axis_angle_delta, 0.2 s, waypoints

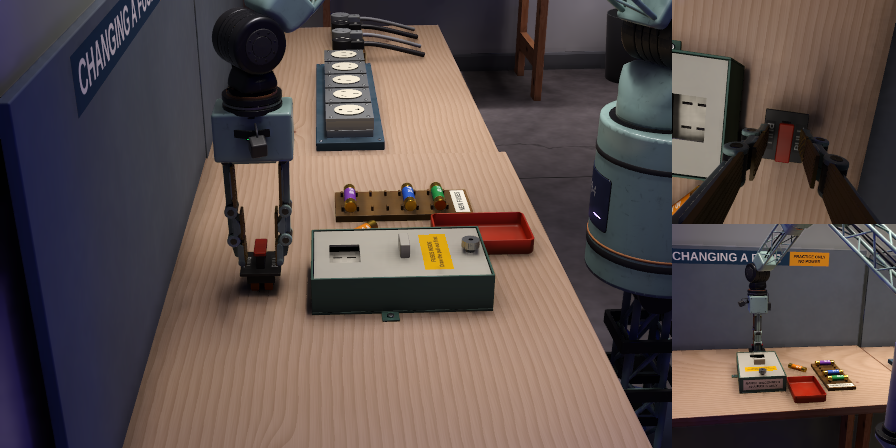R 812 448 68, 0 0 -100, 100 0 0, 46. Camera 703 1812 756, -1 -90 -43, -100 2 -2

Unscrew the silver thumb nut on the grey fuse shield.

position: 0.0 0.0 0.0; gripper: 4.6
